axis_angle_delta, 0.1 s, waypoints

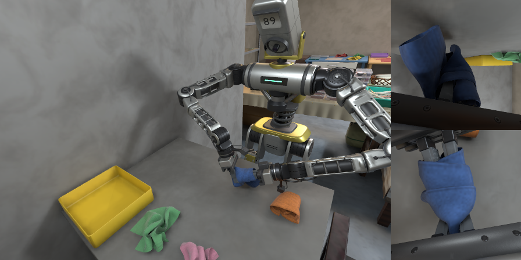R 386 -9 57, -4 35 -93, 93 35 9, 12. L 376 17 80, 36 -87 -34, 93 29 23, 10. Base. Camera 943 330 637, -63 -63 -45, -68 73 -8

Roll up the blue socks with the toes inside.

right position: -0.1 0.1 0.0; rotation: 0.77 -0.17 -0.61 0.6; gripper: 1.0
left position: 0.0 0.0 0.0; rotation: 0.65 -0.44 -0.62 0.6; gripper: 1.1
base: 0.0 0.0 0.0
